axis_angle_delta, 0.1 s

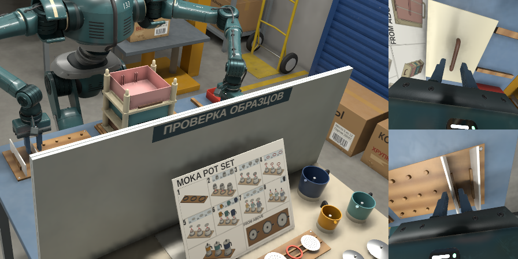R 348 -395 44, -1 1 -100, 0 -100 -1, 26. L 517 302 94, 1 0 -100, -100 -1 -1, 36. Base. Camera 1571 -776 1067, -61 54 -58, 58 80 14

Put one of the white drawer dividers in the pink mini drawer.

right position: 0.0 0.0 -1.1; rotation: -0.17 -0.97 -0.17 0.1
left position: 0.0 0.0 0.0
base: 0.0 0.0 0.0
